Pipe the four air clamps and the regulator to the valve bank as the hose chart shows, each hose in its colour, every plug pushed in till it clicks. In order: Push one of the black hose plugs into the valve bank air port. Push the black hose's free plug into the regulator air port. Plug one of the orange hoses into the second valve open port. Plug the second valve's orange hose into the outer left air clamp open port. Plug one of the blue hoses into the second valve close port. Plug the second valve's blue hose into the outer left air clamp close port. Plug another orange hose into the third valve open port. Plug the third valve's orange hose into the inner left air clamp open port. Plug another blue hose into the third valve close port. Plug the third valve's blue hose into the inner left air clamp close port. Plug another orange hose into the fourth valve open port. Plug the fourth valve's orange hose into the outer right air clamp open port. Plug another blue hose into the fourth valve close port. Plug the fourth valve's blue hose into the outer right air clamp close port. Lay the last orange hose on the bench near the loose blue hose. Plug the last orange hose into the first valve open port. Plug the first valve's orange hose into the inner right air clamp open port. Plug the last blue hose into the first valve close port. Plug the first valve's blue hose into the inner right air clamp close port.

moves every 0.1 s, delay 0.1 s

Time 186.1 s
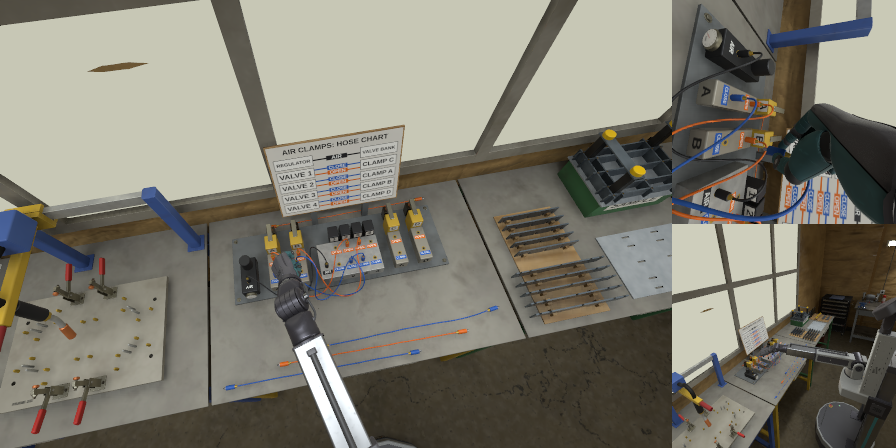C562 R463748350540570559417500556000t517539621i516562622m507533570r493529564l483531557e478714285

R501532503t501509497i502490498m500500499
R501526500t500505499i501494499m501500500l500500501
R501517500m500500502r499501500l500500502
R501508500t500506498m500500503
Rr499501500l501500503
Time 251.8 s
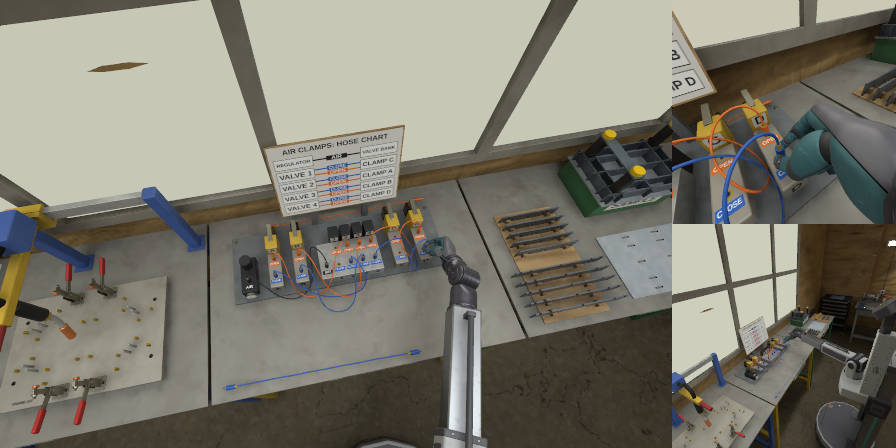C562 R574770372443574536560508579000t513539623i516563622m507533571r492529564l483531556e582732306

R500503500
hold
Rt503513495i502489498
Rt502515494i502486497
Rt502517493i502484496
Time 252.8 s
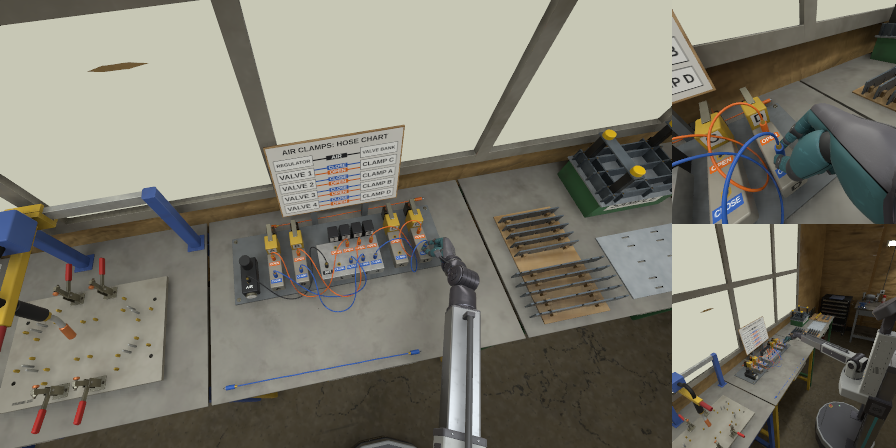C562 R575771372443574536560508579000t513540622i517562622m507533571r492529564l483531556e582733306

Rt504519491i502484495
Rt502512495i500492498m500499499
R499502501t503512496i500493499
R499504501499500500500m500500499
R499505501t503513495i501492498
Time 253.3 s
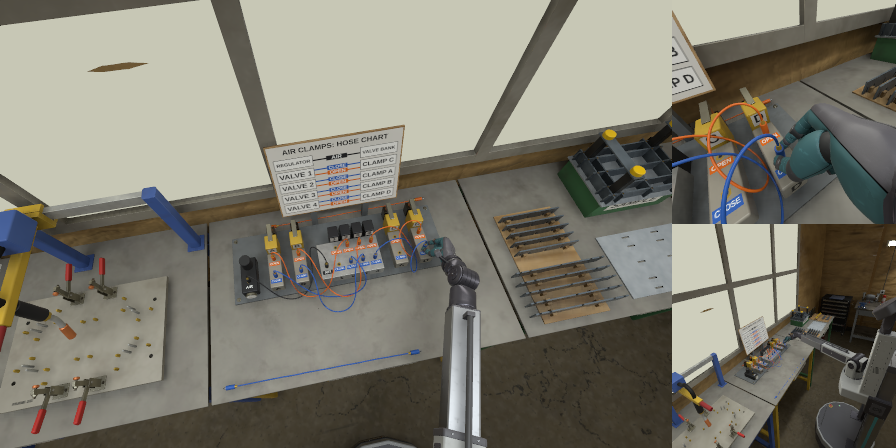C562 R574771373443574536560508579000t513539623i516562622m507532570r492529564l483531556e582733306

R499506501499500500500t502516494i501489497
R499507501t502517493i502486496
R499508501t502518493i503483496
R499509501t502519492i503481495
R499509501t502521490i503479493
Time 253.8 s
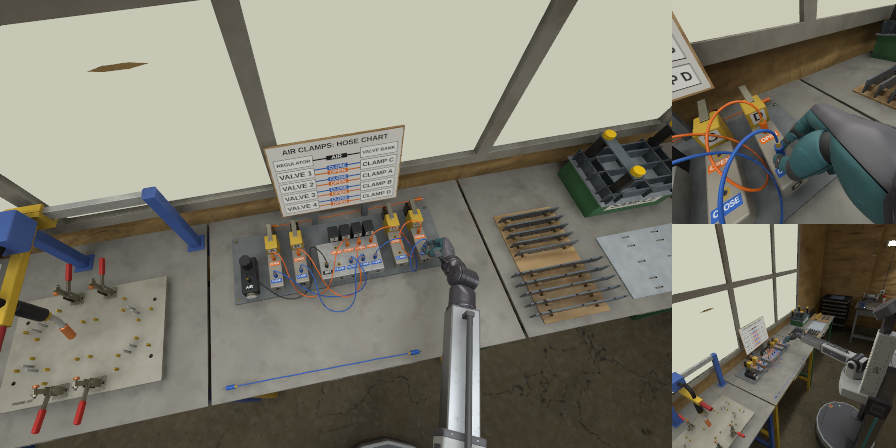C562 R575772373443574536561508579000t515540622i517563623m507533570r492529564l483531556e582734307

Ri502480494
R499506501
hold
hold
Rt501520491i502481494l500500501
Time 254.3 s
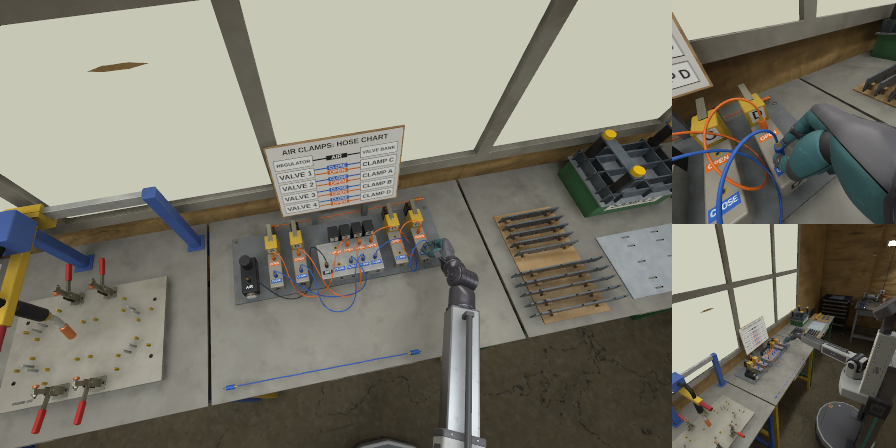C562 R575773372443574536561508579000t515540622i517563622m507533570r492529564l483531556e582735307

R498504501t500510496i500491498
R498502502t501500500i499500500r501500500l501500500
R499501502t500499500i500501500r501500500l501500500
R499499501r499500500
Rt500500499i500501500r499500500
Rt501499499i500501500
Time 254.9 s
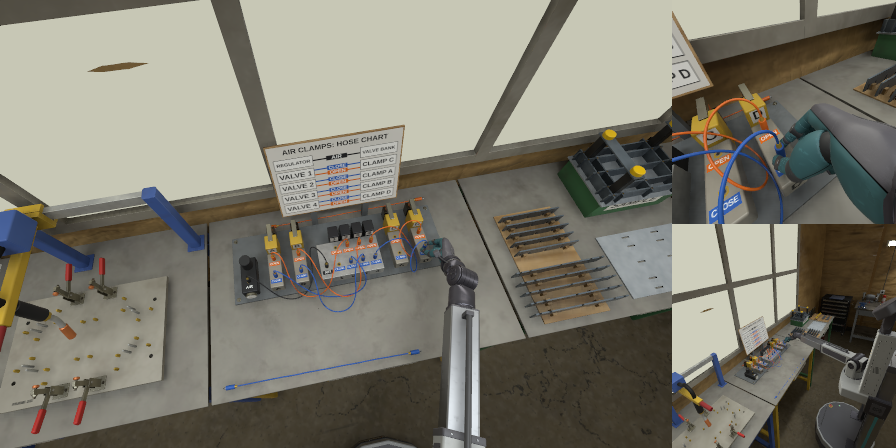C562 R574773373443574535560509579000t514538622i517565623m507533570r492529564l483531556e582734307

Rt501494500i500505501m500500502r500500501l500500502
Rt501490500i499505500m500501508r499501505l500499505
Rt500493500i498503500m500501506r499501506l499501507
Ri499499500m500502510l499501510
Ri499498500m500502506r500500506
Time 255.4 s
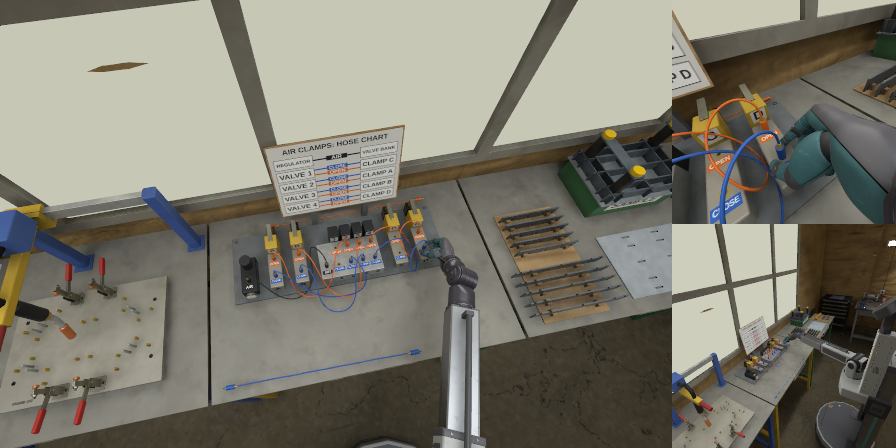C562 R574772373443574535560509579007t515529622i515569623m507534578r492530571l482531563e582734307

Ri500497500m500503505r500500505l500501504
Rm499502506r500501503l501501502
Rr500501502l501501502
Rm500500503r500501502l500501502
Rl500501502
R501498499
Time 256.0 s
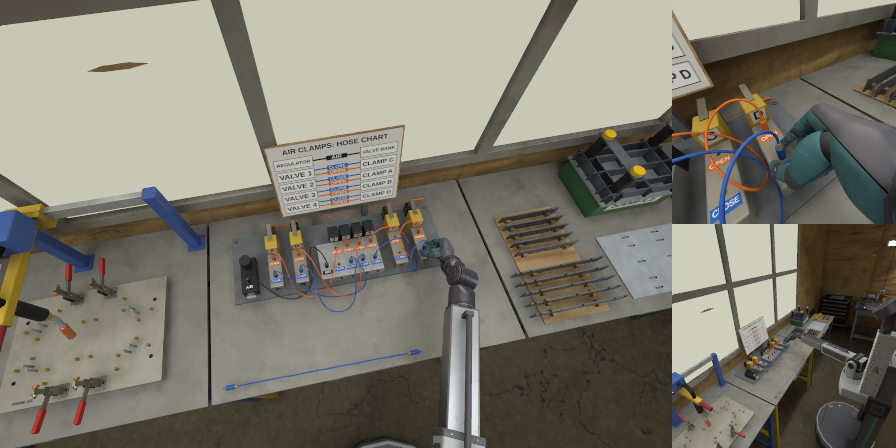C562 R574772373443574536560509579007t515529622i516566623m506536586r492531577l482532569e582734307

R503494497
R508488495500499500500
R515482492500497498500l500500501
R522478491499495495500
R528475490499491492500
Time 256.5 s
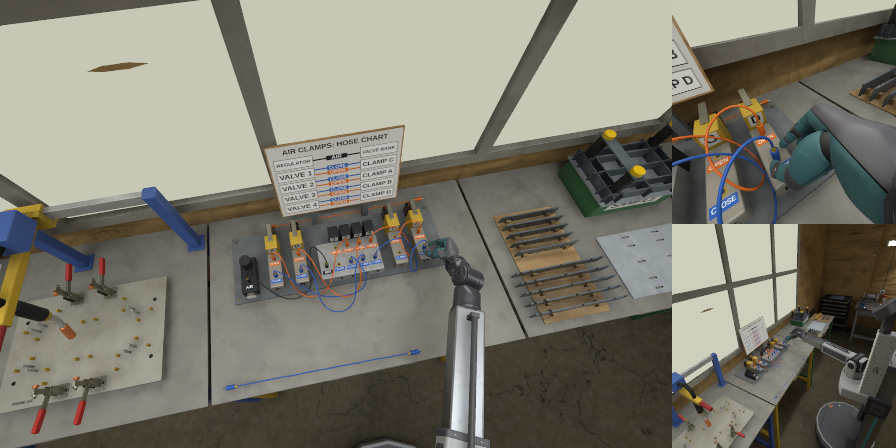C562 R579767370444575534558507581007t515529622i516566623m506536586r492531578l482533570e588727304

R530474490499488490500
R530473490499487489500
R523469490499487489500
R513463490499487490500
R499460489499488492500
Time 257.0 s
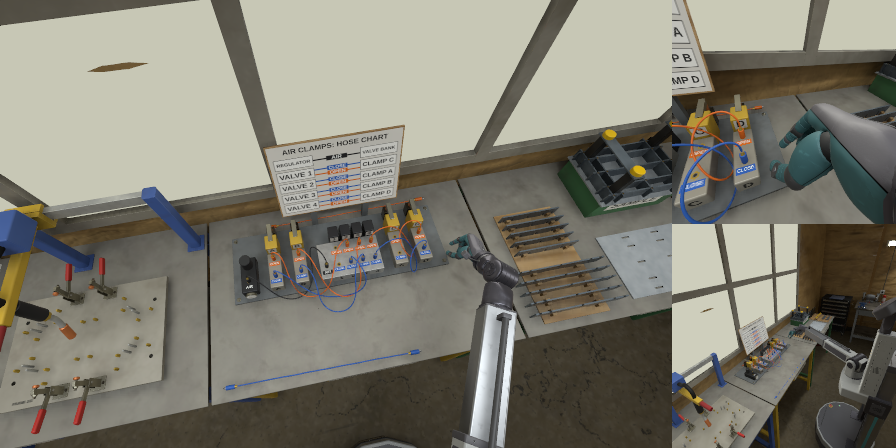C562 R593751363453586520540500592007t515529622i516566623m506536586r492531578l481533570e600710302

R484461488499488493500
R471469485499488493500
R461481480500488494500
R455491476500488494500
R453495475499488494500
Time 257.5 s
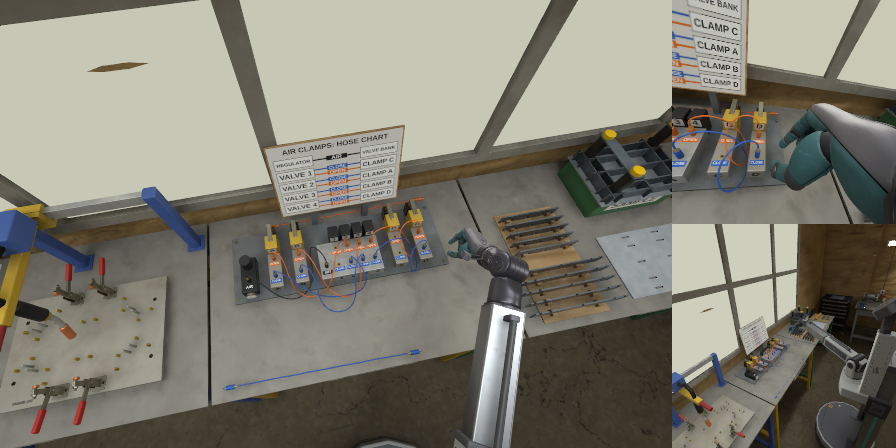C562 R580736354462592510519497598007t515529622i516566623m506536586r492531578l481533570e588696297

R453497475499488495500
R453498475499489495500
R454498475499489494500
R453498475499488494500
R454498476499488495500
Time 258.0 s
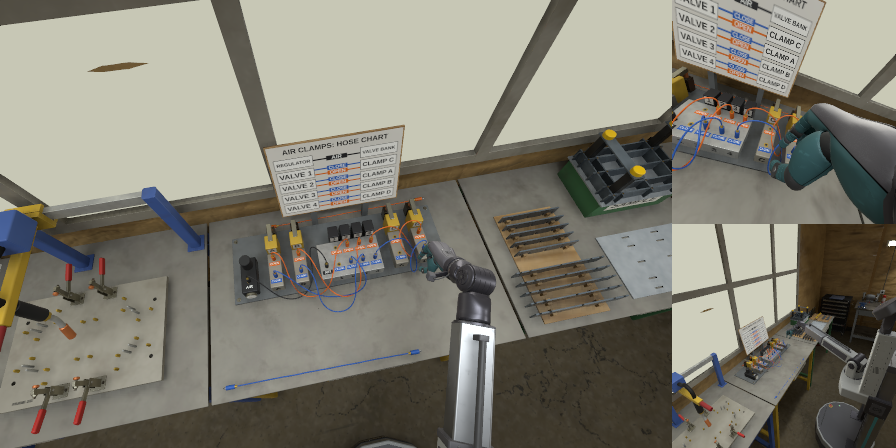C562 R555734341472596502498497600007t515529622i516566623m506536586r492531578l481533570e567693287

R457498477499489495500
R465498481499492496500
R476498487499494497500
R487499493
R495500498
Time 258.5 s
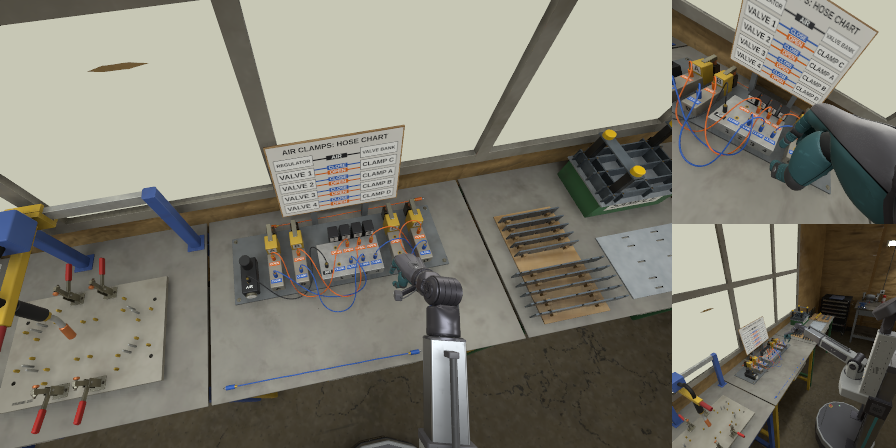C562 R537733331480598497482500598007t515529622i516566623m506536586r492531578l481533570e553691282

hold
R500500501500499500500
hold
hold
Rt500499500i499502500
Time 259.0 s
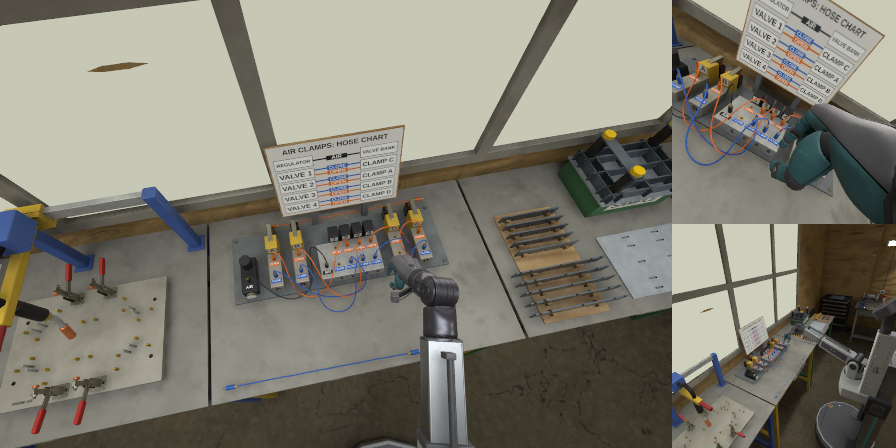C562 R536733331480598496481500598007t515529622i515566623m506536586r492531578l481533570e553691282

Rt500491502i499511500
Rt500477503i500524499
Rt500468500i501531496
Rt501474498i501525495
Rt500482497
hold
